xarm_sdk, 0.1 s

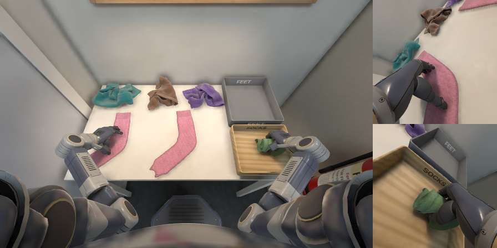R 398 -400 830, -4 0 -100, 100 -1 -4, 20, tips 15 26 125, 21 61 125, 4 60 125, -12 55 122, -28 56 109. L 425 359 815, 2 -1 -100, -96 26 -2, 96, tips 15 11 123, 21 -105 125, 4 -104 126, -13 -105 121, -28 -102 104. Base. Head 0 58. Camera 101 0 1508, 53 0 -85, 0 -100 0
right.set_servo_cartesian([397.9, -399.9, 830.4, -177.8, -0.1, 89.3])
right.set_gripper_position(174)
right.move_thumb(15.2, 25.5, 124.6)
right.move_index(20.9, 60.7, 125.2)
right.move_middle(4.2, 59.5, 125.4)
right.move_ring(-12.4, 55.3, 122.2)
right.move_little(-27.7, 56.1, 109.2)
left.set_servo_cartesian([424.9, 359.4, 815.3, -178.7, -0.1, -105.3])
left.set_gripper_position(850)
left.move_thumb(14.8, 10.7, 123.5)
left.move_index(21.0, -104.6, 124.6)
left.move_middle(3.7, -104.0, 125.6)
left.move_ring(-12.6, -105.2, 121.4)
left.move_little(-27.9, -101.5, 103.8)
base.move(0.0, 0.0, 0.0)
head.move(-0.1, 58.0)

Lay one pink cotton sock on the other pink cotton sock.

right.set_servo_cartesian([397.9, -399.7, 830.7, -177.8, -0.1, 89.3])
right.set_gripper_position(149)
right.move_thumb(15.0, 27.6, 124.8)
right.move_index(20.9, 61.2, 125.6)
right.move_middle(4.2, 60.2, 125.8)
right.move_ring(-12.3, 55.8, 122.0)
right.move_little(-27.5, 56.9, 109.2)
left.set_servo_cartesian([425.2, 358.7, 814.6, -178.7, -0.1, -105.3])
left.move_thumb(14.9, 11.0, 123.3)
left.move_index(20.9, -104.5, 124.6)
left.move_middle(3.8, -104.2, 125.6)
left.move_ring(-12.5, -105.3, 121.2)
left.move_little(-28.3, -103.6, 103.3)
base.move(-0.1, -0.1, 0.0)
